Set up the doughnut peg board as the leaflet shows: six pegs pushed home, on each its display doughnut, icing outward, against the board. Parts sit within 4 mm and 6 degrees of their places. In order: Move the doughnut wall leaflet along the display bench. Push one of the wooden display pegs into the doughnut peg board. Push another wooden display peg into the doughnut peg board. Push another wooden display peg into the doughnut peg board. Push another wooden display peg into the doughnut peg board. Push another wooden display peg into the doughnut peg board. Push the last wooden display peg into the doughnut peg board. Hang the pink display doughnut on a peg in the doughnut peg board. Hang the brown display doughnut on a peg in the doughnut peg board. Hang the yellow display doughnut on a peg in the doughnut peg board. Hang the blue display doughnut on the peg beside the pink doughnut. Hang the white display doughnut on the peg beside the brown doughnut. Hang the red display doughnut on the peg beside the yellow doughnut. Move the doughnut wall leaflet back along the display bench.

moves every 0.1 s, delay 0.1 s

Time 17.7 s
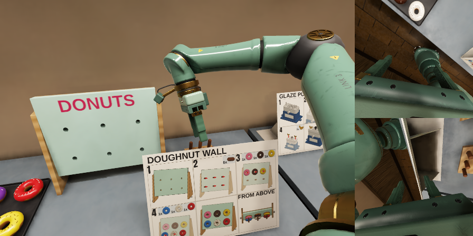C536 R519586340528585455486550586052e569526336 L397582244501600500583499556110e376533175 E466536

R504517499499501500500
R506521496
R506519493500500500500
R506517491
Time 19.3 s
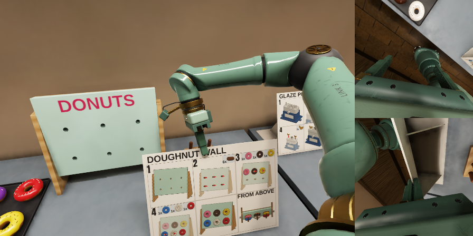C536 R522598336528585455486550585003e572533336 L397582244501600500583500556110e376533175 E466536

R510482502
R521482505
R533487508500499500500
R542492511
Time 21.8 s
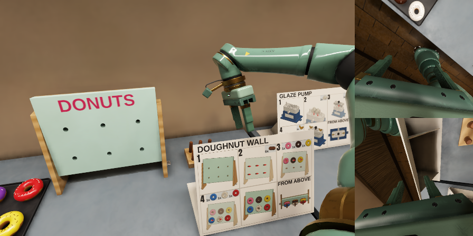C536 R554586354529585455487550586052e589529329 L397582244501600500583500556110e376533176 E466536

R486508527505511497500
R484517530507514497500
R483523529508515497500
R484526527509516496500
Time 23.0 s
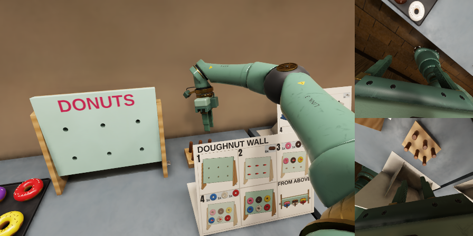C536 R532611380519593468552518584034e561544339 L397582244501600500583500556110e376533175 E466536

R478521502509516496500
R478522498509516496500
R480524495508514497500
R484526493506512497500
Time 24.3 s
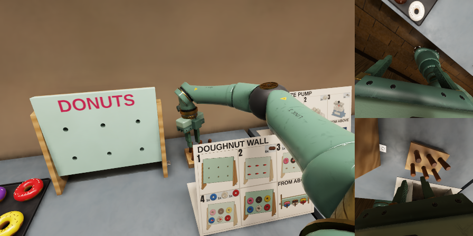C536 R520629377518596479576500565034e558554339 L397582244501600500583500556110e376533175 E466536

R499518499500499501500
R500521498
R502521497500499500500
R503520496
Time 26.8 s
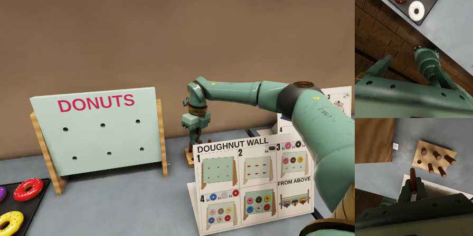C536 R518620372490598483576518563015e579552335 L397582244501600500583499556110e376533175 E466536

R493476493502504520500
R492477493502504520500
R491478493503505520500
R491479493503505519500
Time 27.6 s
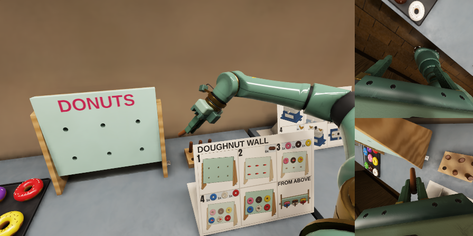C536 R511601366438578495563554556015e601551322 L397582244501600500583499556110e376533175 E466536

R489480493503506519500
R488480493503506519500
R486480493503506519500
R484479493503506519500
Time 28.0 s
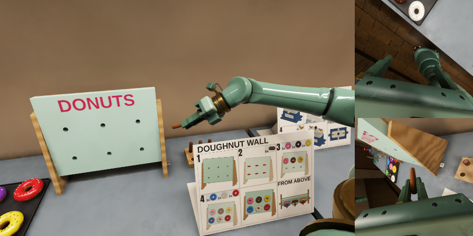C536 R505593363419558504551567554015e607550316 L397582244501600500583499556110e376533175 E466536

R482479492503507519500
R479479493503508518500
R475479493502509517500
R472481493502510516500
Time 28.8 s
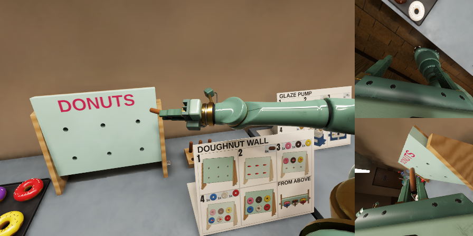C536 R487579358406520527531581550015e605552318 L397582244501600500583500556110e376533175 E466536

R475495495500507505500e478496518
R462499494499511504500
R451506493498514502500
R447514492497514499500
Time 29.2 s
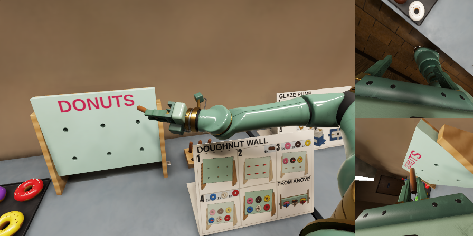C536 R473577356409513540531584544015e588551331 L397582244501600500583500556110e376533176 E466536

R449521490497513496500
R452526488496513494500
R454529486496513492500e428516512
R455532485496512491500e429517504
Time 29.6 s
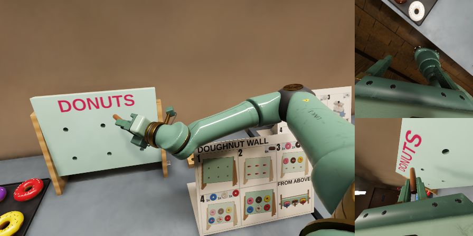C536 R454585353418519554542584535015e567556338 L397582244501600500583500556110e376533175 E466536

R457533483495512491500e431521496
R459534481495513491500e432525488
R460533480496513492500
R460532478497513492500
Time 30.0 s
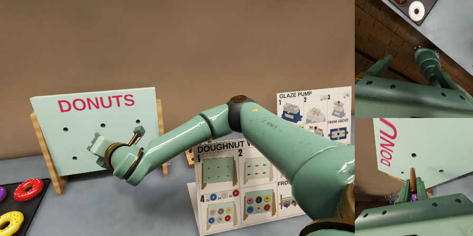C536 R434601345434533568560578520015e531567334 L397582244501600500583500556110e376532175 E466536

R460532477497514493500
R461532478497515494500
R464531483497515494500
R469528491498512496500
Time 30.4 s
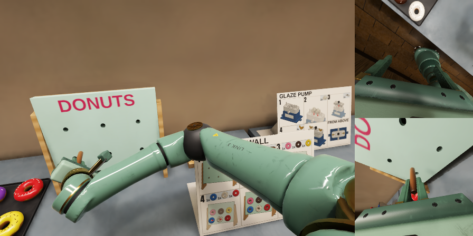C536 R419612338451540577569572507015e511575322 L397582244501600500583500556110e376533175 E466536

R477523500498509497500
R486515508
R493509510499502500500
R497505507
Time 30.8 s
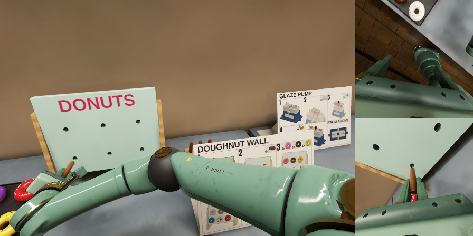C536 R408621337464543582573568496015e497578307 L397582244501600500583500556110e376533176 E466536

hold
hold
hold
hold
R500500501
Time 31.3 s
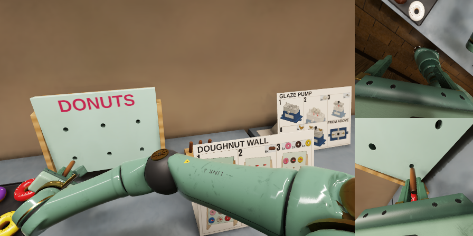C536 R407622339464544583573569495015e495578306 L397582244501600500583499556110e376533175 E466536

R499501503
R498501504
R498501505
R498501505
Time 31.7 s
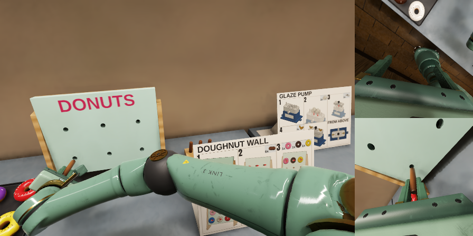C536 R407623340464544583573569495015e495578306 L397582244501600500583499556110e376533175 E466536

R499502505
R498502504499500500500
R499501505
R499501505
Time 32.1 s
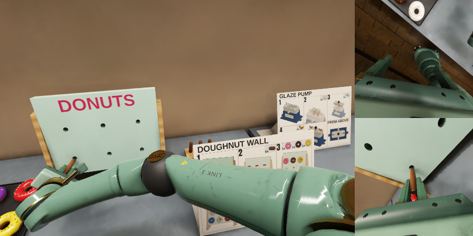C536 R406624342464544582573568495015e494577305 L397582244501600500583500556110e376533175 E466536

R499501505
R499501505
R499501505
R500501505
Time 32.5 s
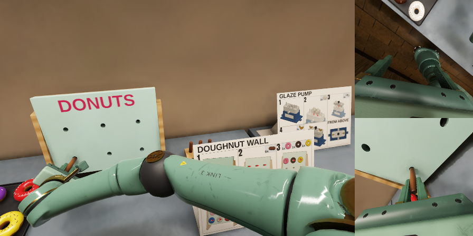C536 R405624345464544582573568495015e493577304 L397582244501600500583499556110e376533175 E466536

R500502506
R500502508
R500500501
R500500499
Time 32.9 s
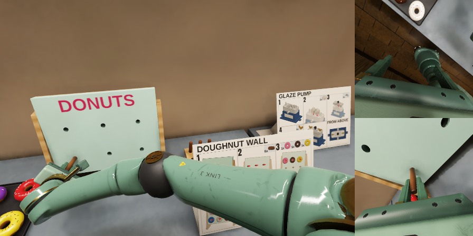C536 R405625347464544582573568495015e493577304 L397582244501600500583499556110e376533176 E466536

hold
hold
hold
hold
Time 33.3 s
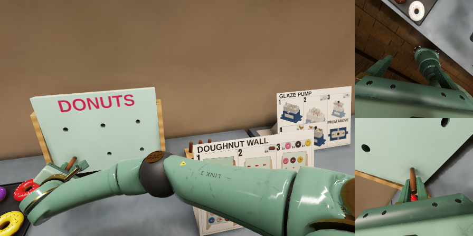C536 R405624345464544582573568495015e493577304 L397582244501600500583499556110e376533176 E466536

hold
R501501502
R500501503
R500501504
R500501503
R500501502
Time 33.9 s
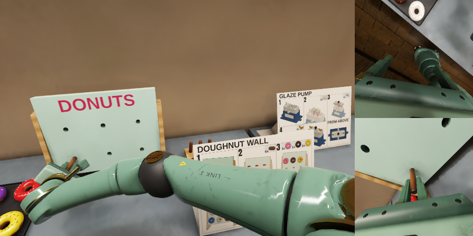C536 R405625346464544582573568495015e493577304 L397582244501600500583499556110e376533176 E466536

hold
R500501502
R500501503
R500501503
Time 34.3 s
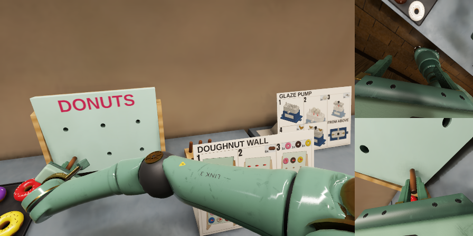C536 R405625347464544582573569495015e493577304 L397582244501600500583499556110e376533176 E466536

R500501502
R500501502
hold
R500501502
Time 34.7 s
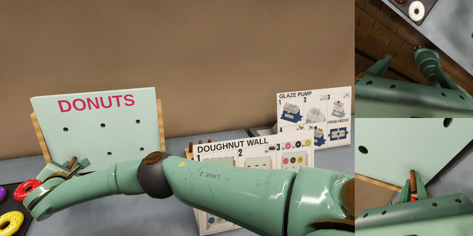C536 R405625348464544582573568495015e492576303 L397582244501600500583499556110e376533176 E466536

R500501502
R500501502
hold
R500501502
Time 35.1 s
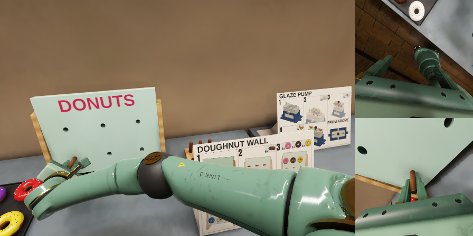C536 R405625349464544583573569495015e492576303 L397582244501600500583499556110e376533176 E466536

R500501502
R500501502
hold
R500501502
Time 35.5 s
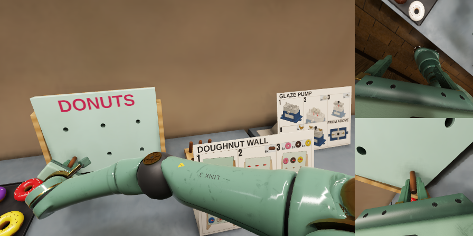C536 R404625350464544582573569495015e492576303 L397582244501600500583499556110e376533176 E466536

R500501502
R500501502
hold
R500501502
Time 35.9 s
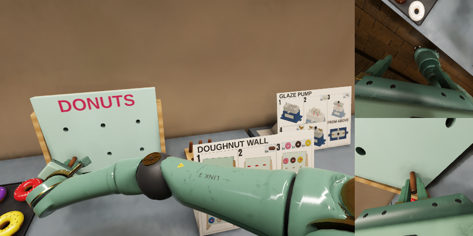C536 R404626350464544582573569495015e492576303 L397582244501600500583499556110e376533176 E466536

R500501502
R500501502
R500501502
R500501503
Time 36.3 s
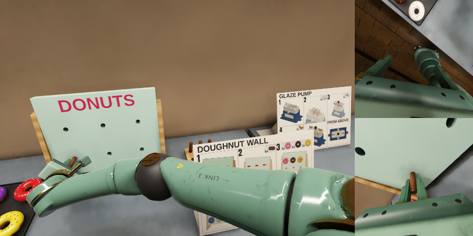C536 R404626351464544583573568495015e491576302 L397582244501600500583499556110e376533176 E466536

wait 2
R500501504
R500502504
R500502503
hold
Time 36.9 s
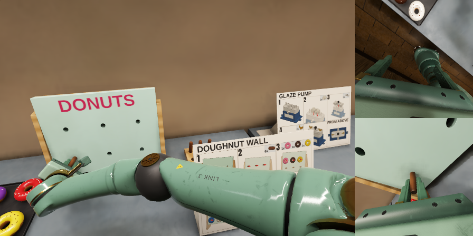C536 R404626351464544583573568495015e491576302 L397582244501600500583499556110e376533176 E466536

hold
R499500504
R500500504
R501500504
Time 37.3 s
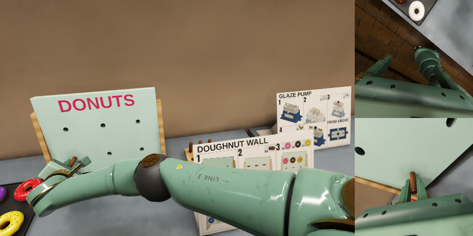C536 R404626351464544583573568495015e491576302 L397582244501600500583499556110e376533176 E466536

R501499504500500500500
R502499505
R502500505
R503500505
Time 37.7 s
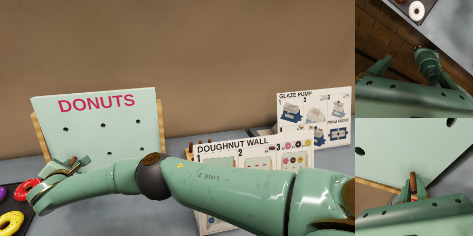C536 R404626351464545582573568495015e492576303 L397582244501600500583499556110e376533176 E466536

R503501504
hold
R503502505
hold
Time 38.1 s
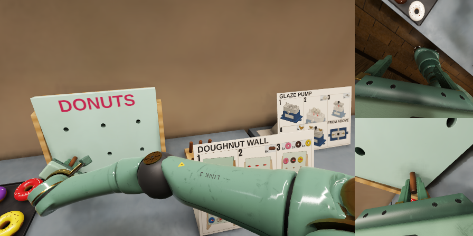C536 R404626351463544582573569496015e492576303 L397582244501600500583499556110e376533176 E466536

R502502504
R501503504
hold
R501502504
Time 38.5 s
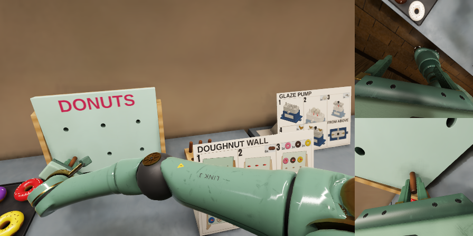C536 R404626351464543583573569496015e491577302 L397582244501600500583499556110e376533176 E466536

R500502504
R499502504
R499501504
R499500504
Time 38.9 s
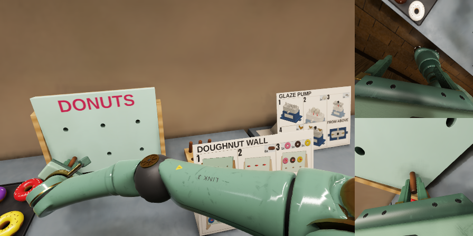C536 R404626351465544583573568495015e491576301 L397582244501600500583499556110e376533176 E466536

hold
R500499504
R500498504
R500497505
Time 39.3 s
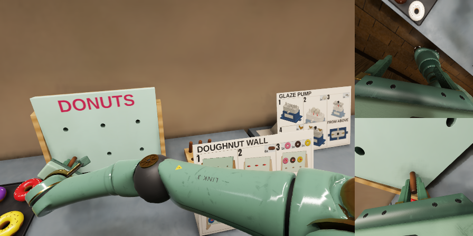C536 R404626351465544582573568494015e491576301 L397582244501600500583499556110e376533176 E466536

R501497505
hold
R503497505
hold
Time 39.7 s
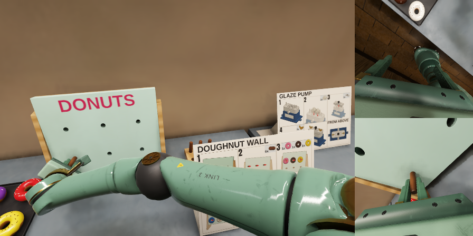C536 R404626351464545582573568494015e492576303 L397582244501600500583499556110e376533176 E466536

R504497506
R504497506
R505498506
hold
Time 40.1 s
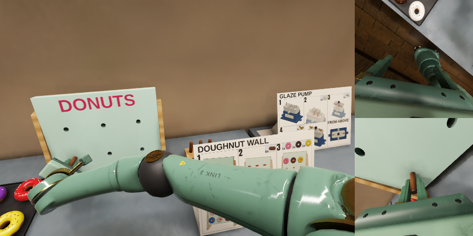C536 R405625351463545581573568495015e493576304 L397582244501600500583499556110e376533176 E466536

R505500506
hold
R505502506
hold
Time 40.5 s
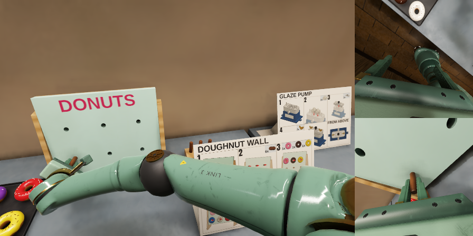C536 R405626351463545582573569496015e494576305 L397582244501600500583499556110e376533176 E466536

R505503505
R504504505
R504505505
R504506505
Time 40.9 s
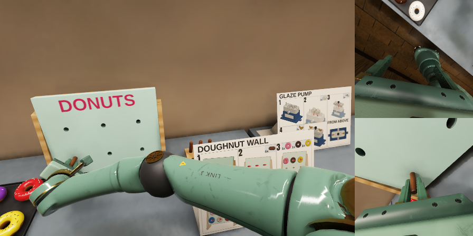C536 R405626351463543582572569497015e493577304 L397582244501600500583499556110e376533176 E466536

R503506505
R502505505
R501504505
R500503505
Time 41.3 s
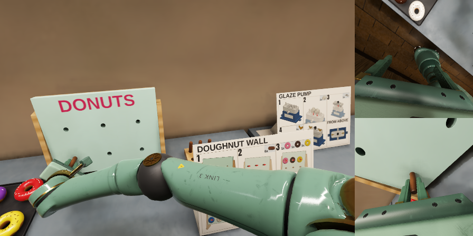C536 R404626351463542583572569497015e492577303 L397582244501600500583499556110e376533176 E466536

R500501505
R501500505
R501499505
hold
